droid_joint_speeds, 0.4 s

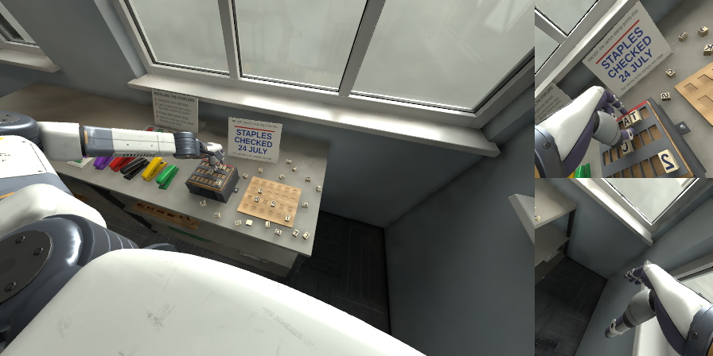R joints 16 141 -51 130 -37 8 155, 346 -471 304, 0 0 -100, 100 0 0, 96, tips 15 -12 123, 21 106 124, 4 106 125, -13 107 122, -28 104 102. L joints 91 77 -123 109 39 -36 66, 504 407 104, 0 0 -100, -100 -7 0, 19, tips 15 -23 124, 15 -70 126, 7 -45 69, -10 -41 62, -22 -40 56. Torso joints 752. Base. Head 22 53. Camera 119 28 675, 56 23 -80, 38 -93 0

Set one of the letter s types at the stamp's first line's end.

[0.00, 0.00, 0.00, 0.00, 0.00, 0.00, 0.00, 0.00, 0.000, 0.000, 0.000, 0.000, 0.000, 0.000, 0.000, 0.000, 0.000, 0.000, 0.000, 0.000, 0.000, 0.000, 0.000, 0.02, 0.02, 0.00, 0.02, 0.03, -0.01, -0.05, 0.82, 0.000, 0.000, 0.000, -0.001, 0.002, 0.000, -0.002, 0.001, 0.004, 0.000, 0.000, 0.004, -0.001, 0.000, 0.005, 0.000, 0.000, 0.000, 0.000, 0.00, 0.00]
